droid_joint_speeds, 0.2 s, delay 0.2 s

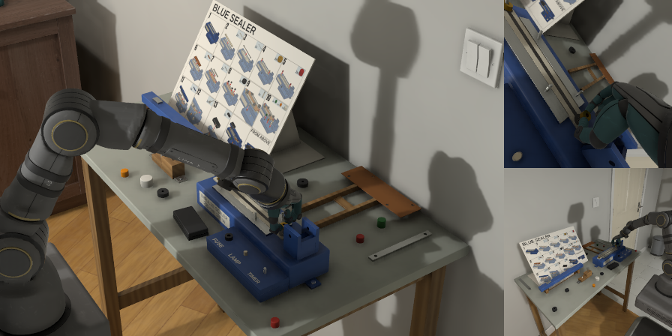R joints 26 20 -1 97 39 40 -68, 529 -143 70, 0 0 -100, 96 27 0, 5, tips 15 26 90, 15 50 92, 6 37 57. Torso joints 418. Base. Camera -208 -1176 1018, 45 71 -54, 84 -54 0

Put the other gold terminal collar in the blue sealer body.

[0.01, 0.01, 0.02, 0.04, 0.04, -0.05, -0.05, 1.00, 0.000, 0.000, 0.000, 0.000, 0.000, 0.000, 0.000, 0.000, 0.000, 0.000, 0.000, 0.000, 0.00]
